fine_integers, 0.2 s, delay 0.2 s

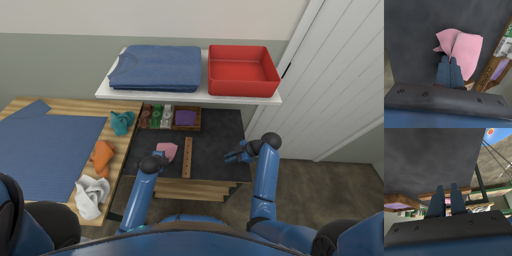R 430 -157 89, 0 60 -80, -100 0 0, 15. L 437 175 37, 52 0 -85, 85 0 52, 4. Head 3 54. Camera 103 4 794, 58 3 -81, 5 -100 0
42979,-15725,8948,-18475,18502,6205,1542,43734,17507,3698,19161,19123,5393,367,511,9500

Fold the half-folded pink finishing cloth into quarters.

42979,-15722,8950,-18475,18502,6204,1542,44836,17460,5229,18953,18900,5718,0,534,9492
